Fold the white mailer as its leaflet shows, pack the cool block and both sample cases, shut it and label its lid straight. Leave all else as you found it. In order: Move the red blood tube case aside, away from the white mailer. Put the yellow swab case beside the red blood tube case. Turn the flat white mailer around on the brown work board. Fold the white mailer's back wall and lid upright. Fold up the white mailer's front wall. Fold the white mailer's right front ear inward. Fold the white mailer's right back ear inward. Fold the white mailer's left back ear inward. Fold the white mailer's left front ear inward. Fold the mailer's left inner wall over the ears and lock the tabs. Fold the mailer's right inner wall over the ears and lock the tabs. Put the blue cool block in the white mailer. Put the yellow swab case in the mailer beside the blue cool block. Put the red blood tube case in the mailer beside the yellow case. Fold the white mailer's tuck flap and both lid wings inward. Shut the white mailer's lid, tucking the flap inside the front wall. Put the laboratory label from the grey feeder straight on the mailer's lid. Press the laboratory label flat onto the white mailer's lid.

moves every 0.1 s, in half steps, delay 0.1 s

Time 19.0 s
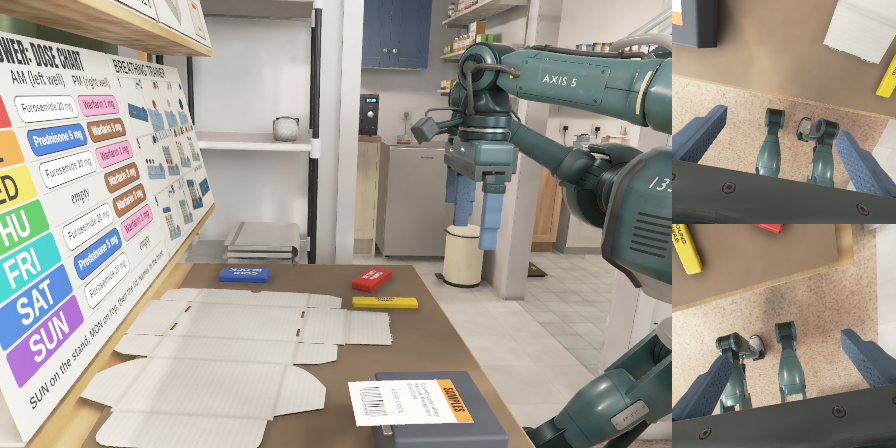C514 R563555509499600500495500600110e595513576 L548546422500600501495499600110e598503366

hold
R500496500 L500496500
R500486500e500486500 L500486500e500486500
R500472500e500470500 L500472500e500470500
R500458500e500460500 L500458500e500460500
R500450500e501456498 L500450500e501456503
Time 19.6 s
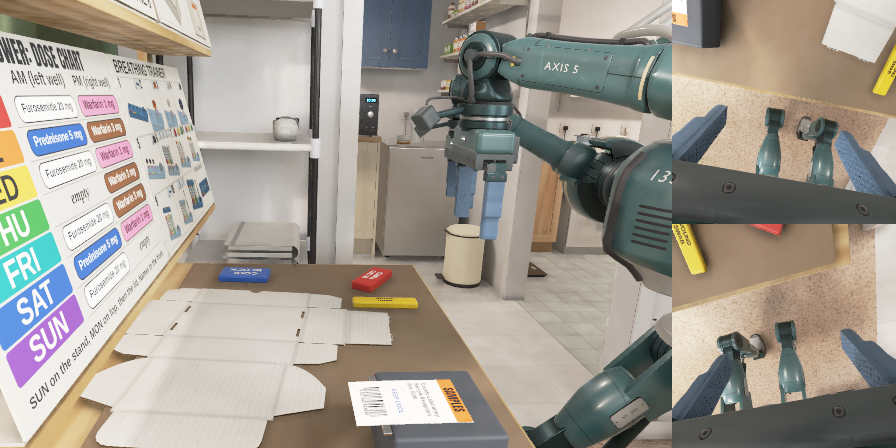C514 R563549510499600500495500600110e595507576 L548540422500600501495499600110e598498366

R500450500e501456498 L500450500e501456503
R500456500e500460500 L500456500e500460500
R500460500e500460500 L500460500e500462500
R500466500e500462500 L500466500e500462500
R500464500e500462500 L500464500e500462500
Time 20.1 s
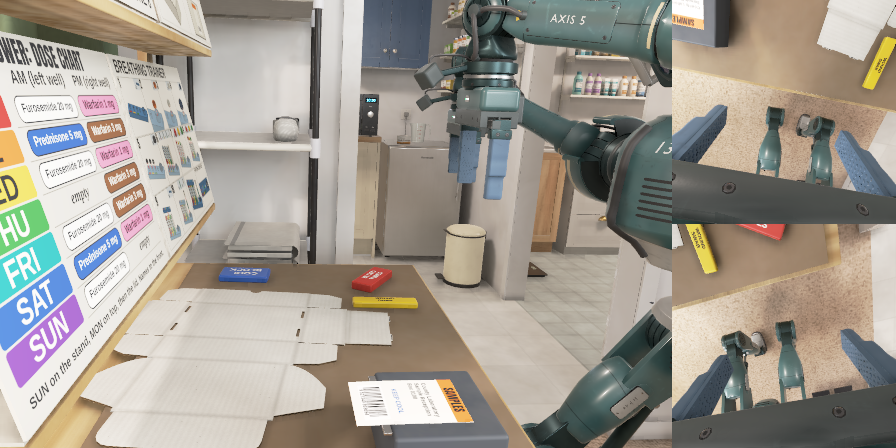C514 R563537509499600500495500600110e595496575 L548528422500600501495499600110e598487366

R500462500e500462500 L500462500e500462500
R500462500e500462500 L500462500e500462500
R500464500e500464500 L500464500e500462500
R500464500e500464500 L500462500e500462500
R500464500e500464500 L500464500e498464499
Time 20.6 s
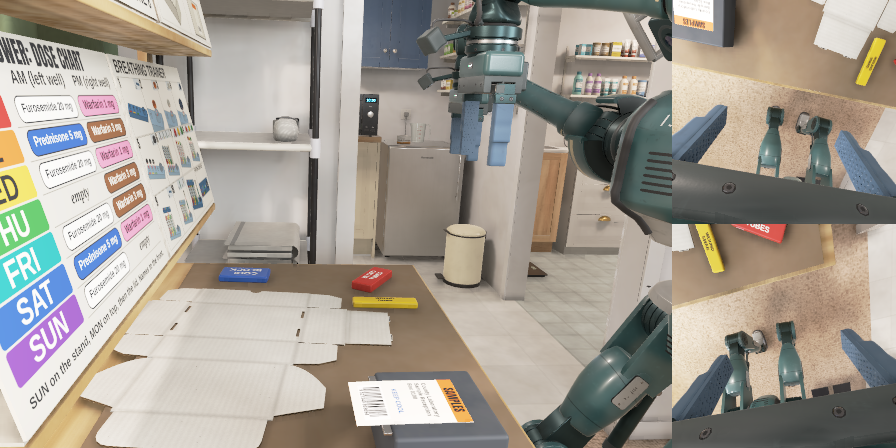C514 R563526509499600500495500600110e595485575 L548518422500600501495499600110e598476366

R500470500e499464502 L500470500e499464497
R500480500e499472502 L500482500e499472497
hold
hold
hold
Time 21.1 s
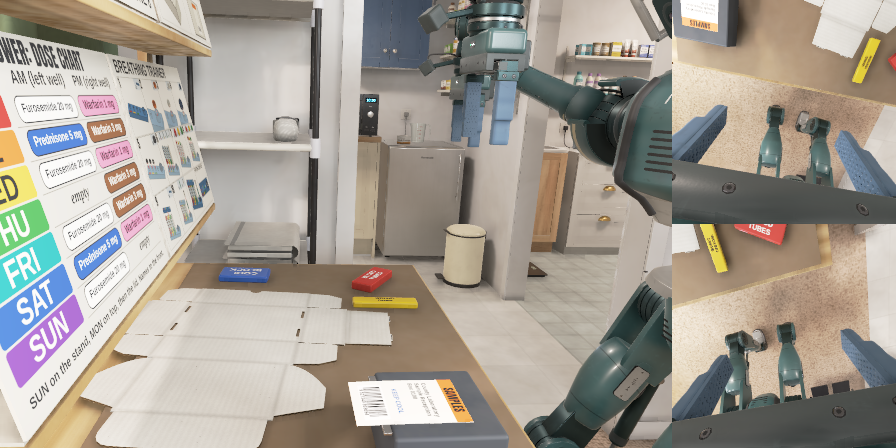C514 R563522510499600500495500600110e595480576 L548514422501600501495499600110e598471366

hold
hold
hold
R502500497498502499500
R508502491496504495500
R513506485491506492500
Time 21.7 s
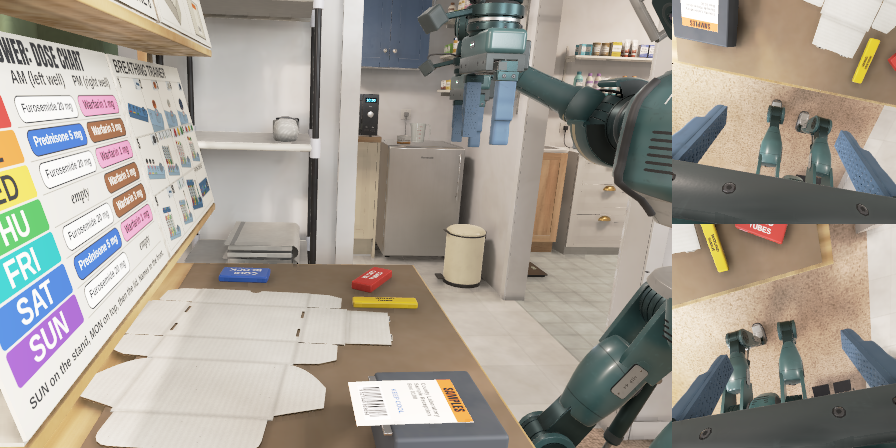C514 R564522509501600498497502600110e595480576 L548513422500600501495499600110e598471366

R520506477486510488500
R528506470482514483500
R535504462478518478500
R540502458476522473500
R543496453475526467500
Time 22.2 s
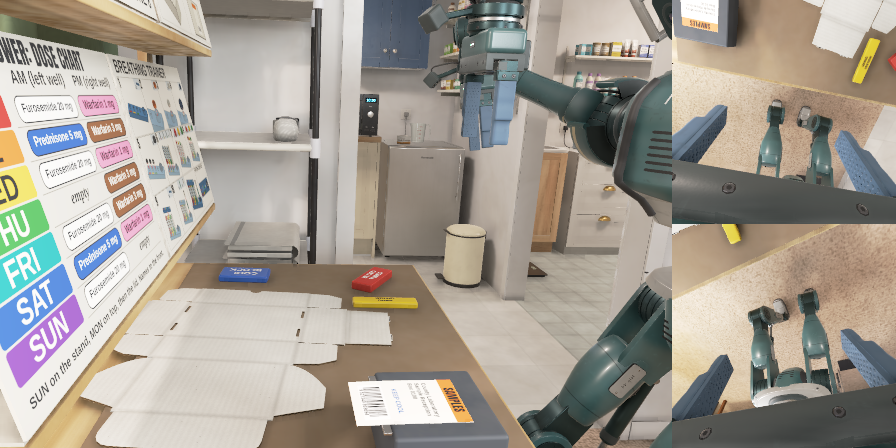C514 R572524500516596479513519597110e594484577 L548513422500600501495499600110e598471366

R549488447472528461500
R552478445471532454500
R553468443472536447500e498534512
R552456445472540440500e499538513
R547442446473542430500e502534513
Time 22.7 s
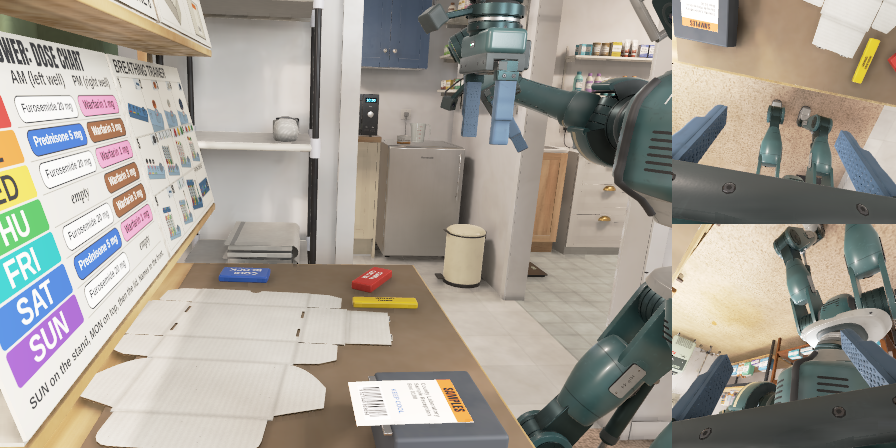C514 R586517484543572446554527580110e594491580 L548513422500600501495499600110e598471366

R538430450477542423500e503532511
R527420456480540413500e504540514
R514410464483540405500e506538513
R495404472487538398500e510536515
R475402479490536388500e509540512
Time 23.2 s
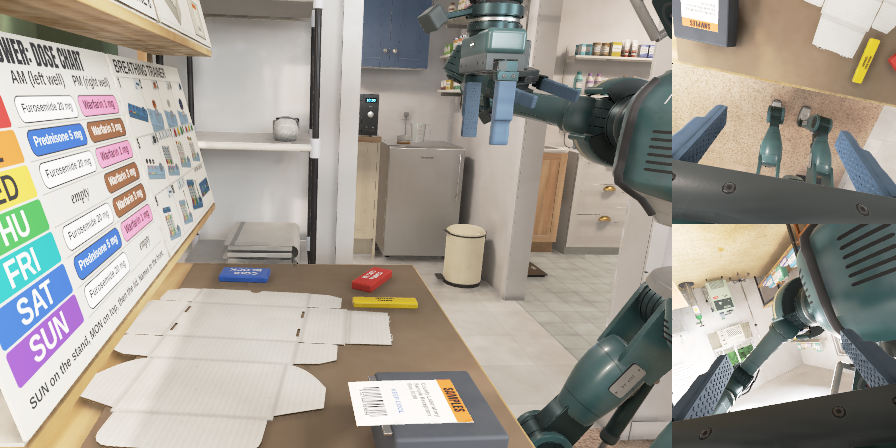C514 R592494473554516418583477550110e595500583 L548513422500600501495499600110e598471366

R452406487493532379500
R429418492495530371500
R408438491499528364500
R398468493501524365500
R397498492504522371500
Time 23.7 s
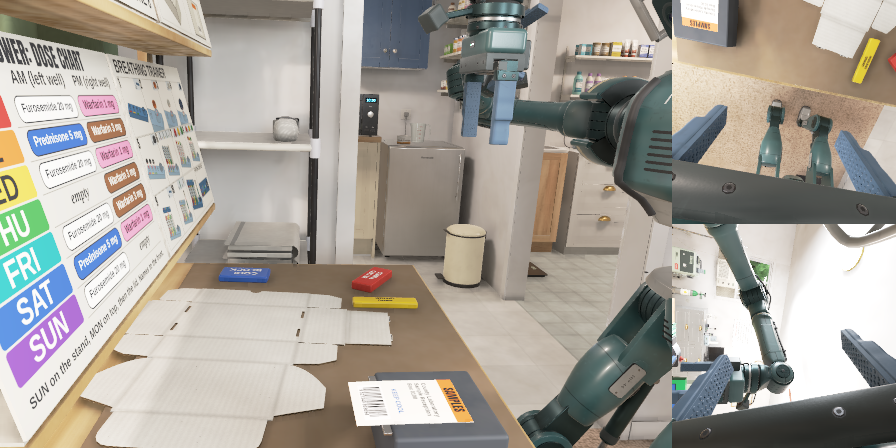C514 R572475471514467407516408536110e599507586 L548513422500600501495499600110e598471366

R405526490509522379500
R415550491511524387500
R428570493512526394500
R441584499513526400500
R456594505515528405500e502486501
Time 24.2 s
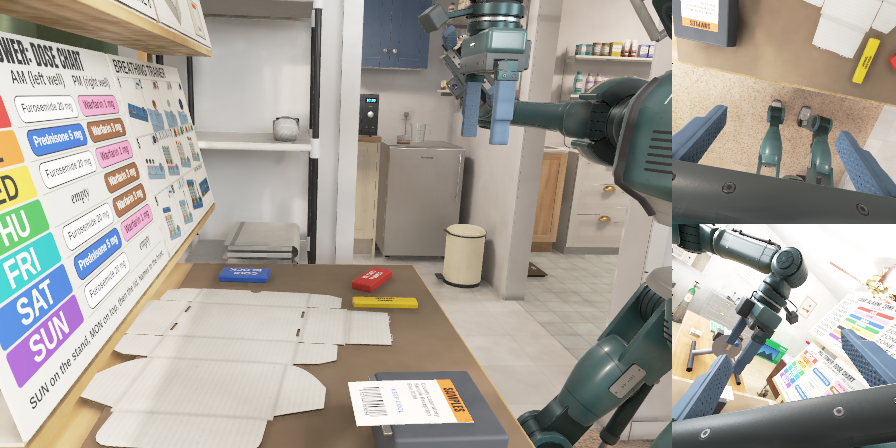C514 R550489469464487408432436535110e600507587 L548513422500600501495499600110e598471366

R470600513516530410500e502482501
R481604521514534414500e500488500
R495608529517536418500e498490496 L500500500
R508604539518538423500e499488497
R520600546520540429500e499486497
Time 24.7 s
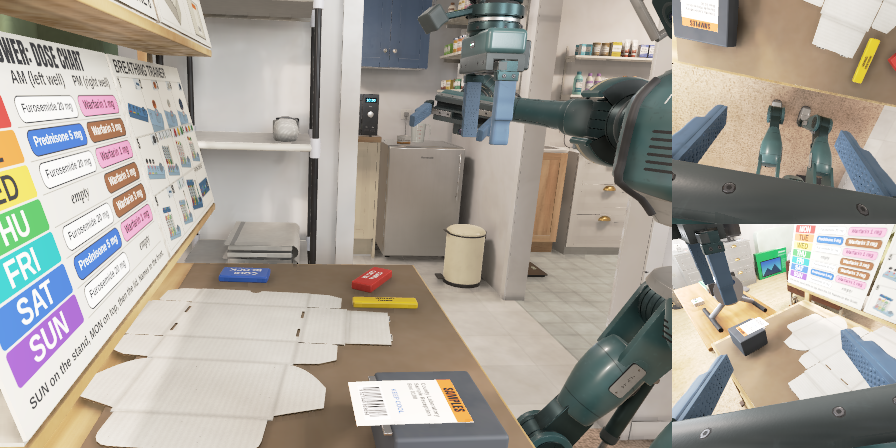C514 R546518475446538425418495556110e600504587 L548513422500600501495499600110e598471366

R529594551520540436500e499488497
R536586555522540441500e498490496
R540576559523540447500e498490496
R545568562523540451500e499488495
R548556562524538458500
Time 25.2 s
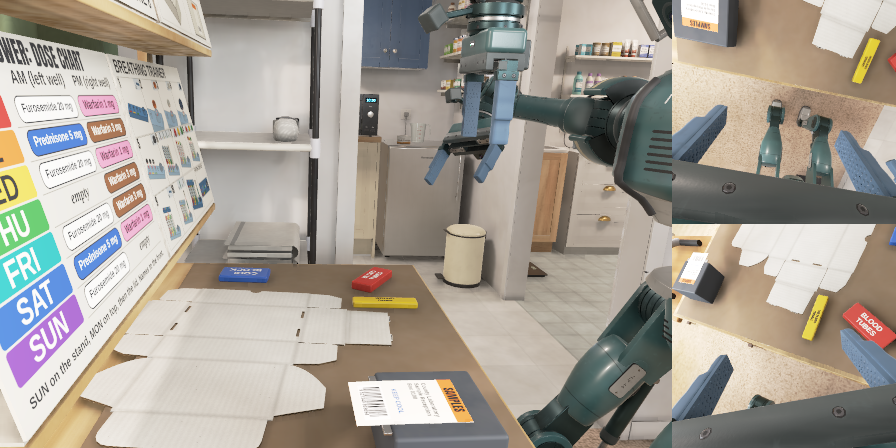C514 R556540490455577455450520584110e600501587 L548513422500600501495499600110e598471366

R547546559525534464500
R544538557524530470500
R542530552522528473500
R540522548522526478500
R534516542519522483500
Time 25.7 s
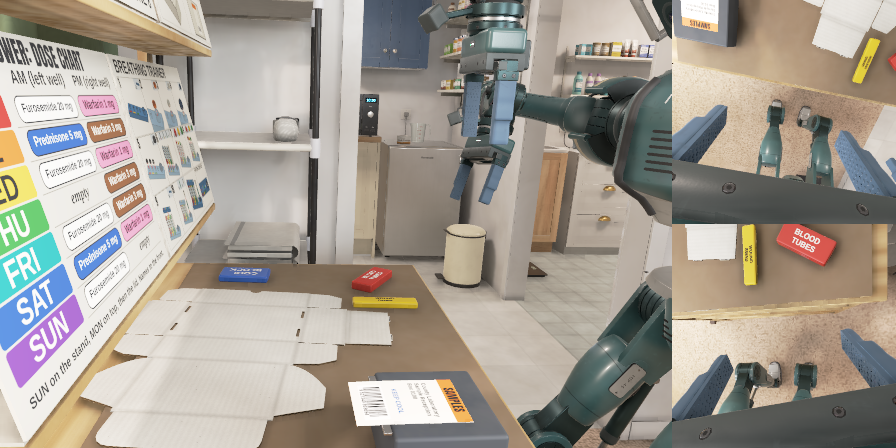C514 R568550505471594484482510598110e600500587 L548513422500600501495499600110e598471366

R528510536517518487500
R524508530514514487500
R518506522509510492500
R512504516507508495500
R507500508
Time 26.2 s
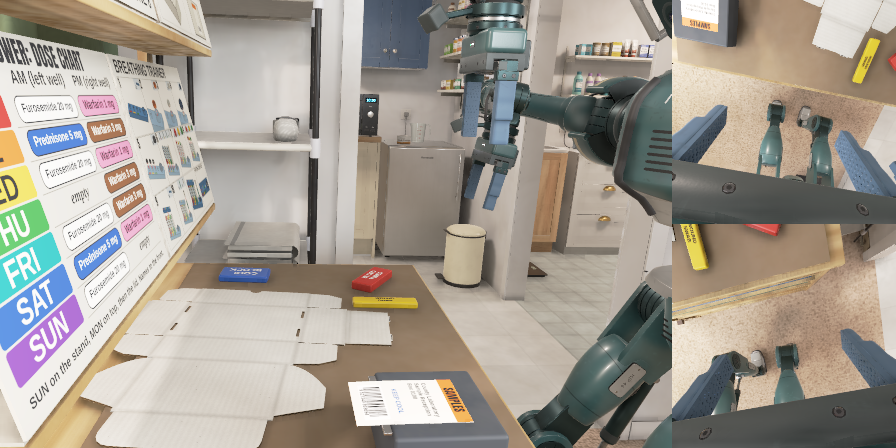C514 R574552513479598498495501600110e600499587 L548513422500600501495499600110e598471366

hold
hold
hold
B506501501
B519504503
R496502500 B535507506
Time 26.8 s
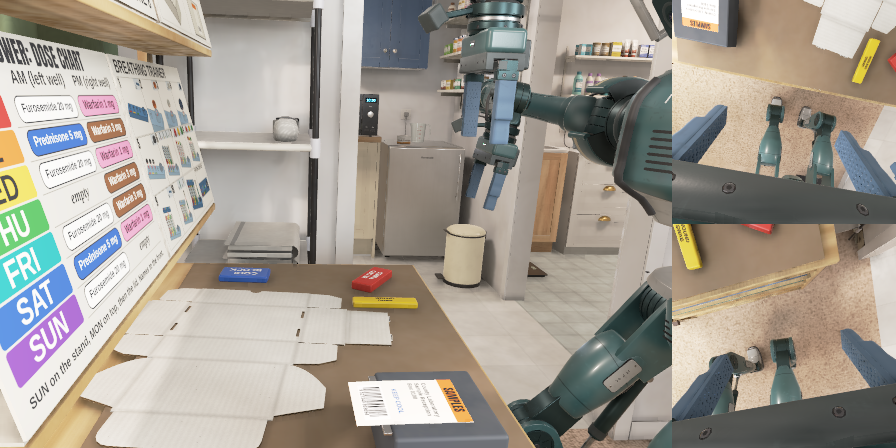C514 R573552512479598499495500600110e597499586 L547513421500600501495499600110e595471365

B545509508
B548509508
B542507507
B528505505
B512502502
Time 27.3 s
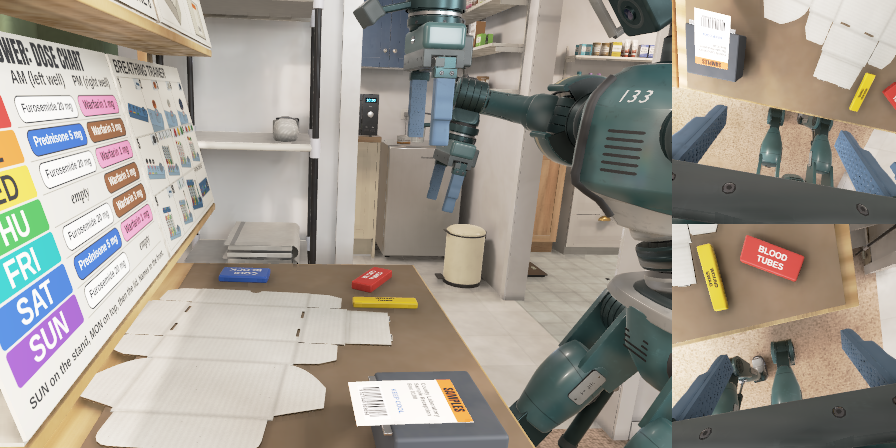C514 R548553504479598498492500600110e571499579 L525514412501600501492499600110e576471358

hold
hold
hold
hold
hold
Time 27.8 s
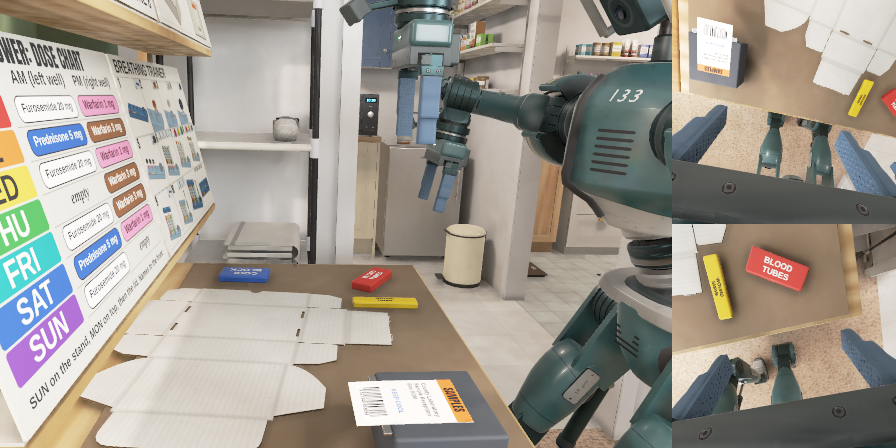C514 R548552504479598498492500600110e571499579 L524513412500600501492499600110e576471358

hold
R477520501500476500460
R453538501498452499500
R447546504498444499500
R447546504500442500500
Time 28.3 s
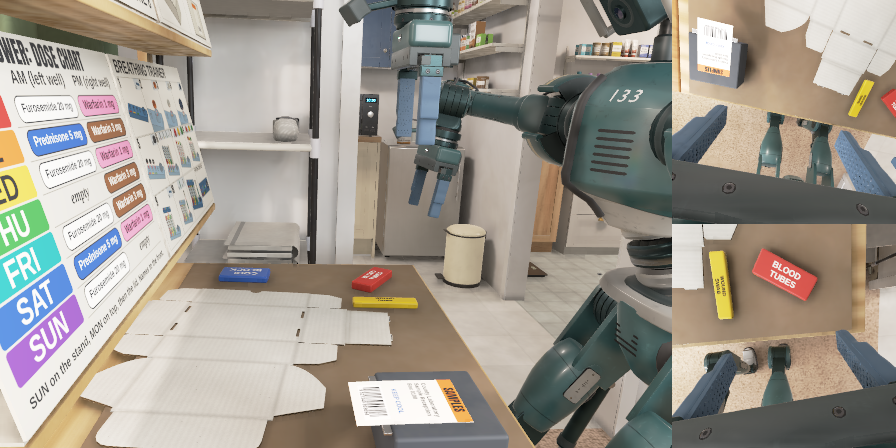C514 R541558504480598493470500595092e572503580 L524513412500600501492499600110e576471358

R445546503500442500500
R446544502498442499500
R448544503497442501500e489512491
R451546502499444502500e485508489
R459554495499452502500
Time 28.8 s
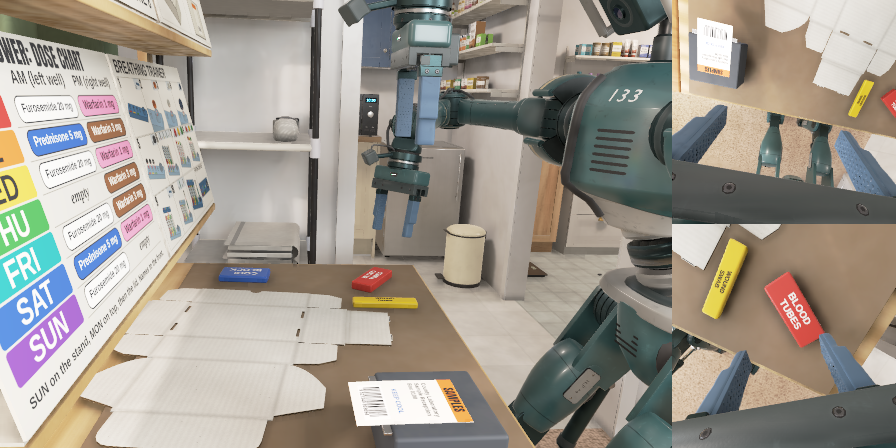C514 R526570506487598484425501566070e569508578 L524513412500600501492499600110e575470358

R470554488499464502500
R485534489500480500500
hold
hold
hold
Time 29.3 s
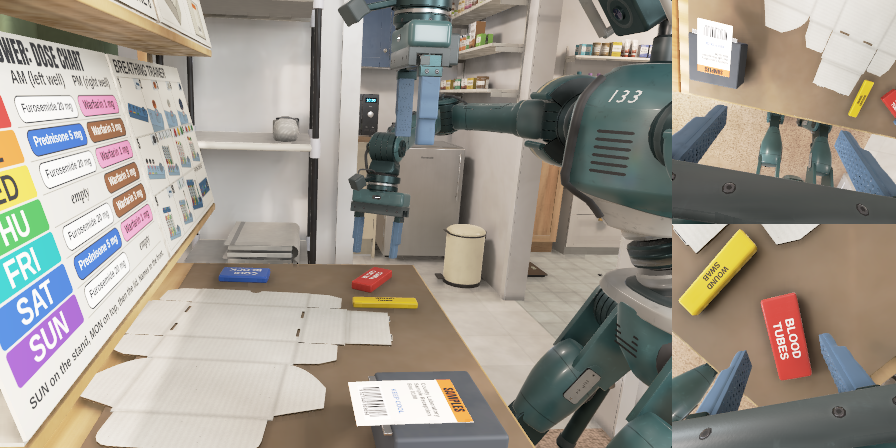C514 R521579504491598482412500547070e566511575 L524513412500600501492499600110e576471358

hold
hold
R498520499499498502500
R496540495500496500500
R494548494500494500500
R496546495
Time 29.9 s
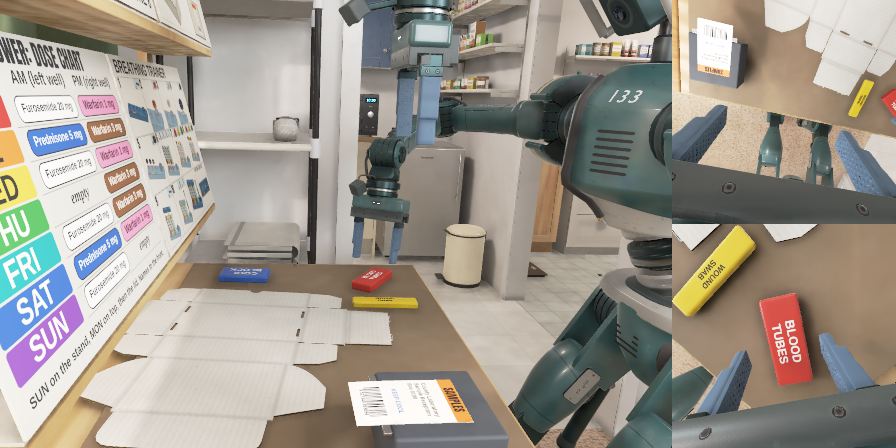C514 R521585503491598481411500546070e565514574 L524513412500600501492499600110e576471358

R498538496500498500500
R498526496500498500500
hold
R500504500
R500500500
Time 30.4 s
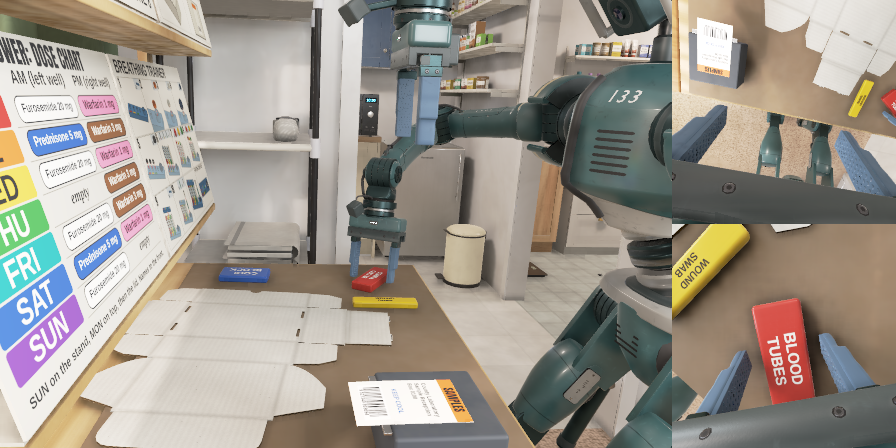C514 R520592503491598481410500544070e563516573 L524513412500600501492499600110e576471358

R500500500500500500462
hold
hold
hold
hold
hold
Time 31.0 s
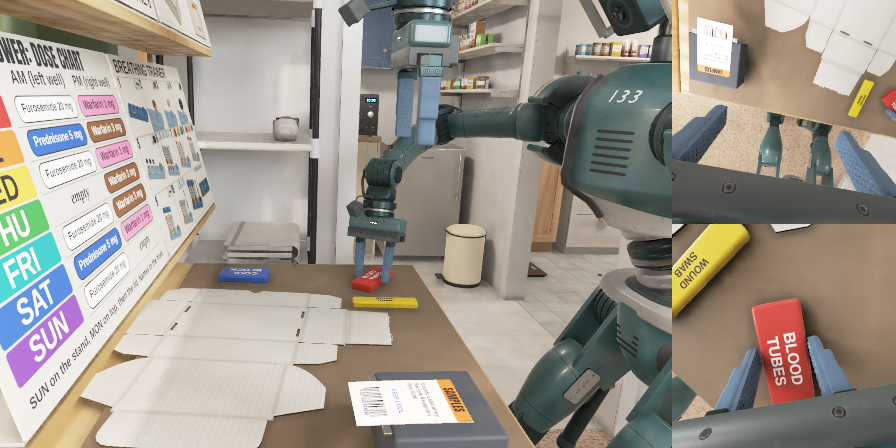C514 R520592503491598481410500544045e563516573 L524513412500600501492499600110e576471358

hold
hold
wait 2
R500474504500526500500
R502454513500552500500e513474514
R512464532502560501500e526480524
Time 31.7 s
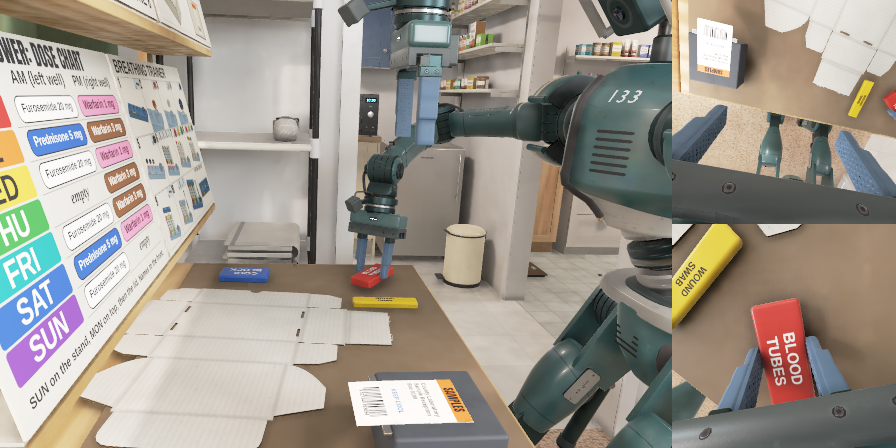C514 R520587504487598483420500560044e565514574 L524513412500600501492499600110e575471358

R521486549502558501500e538496531
R524498555500558500500e545502535
R523502557500560500500e544498532
R525504558501560498500
R524508555500556500500
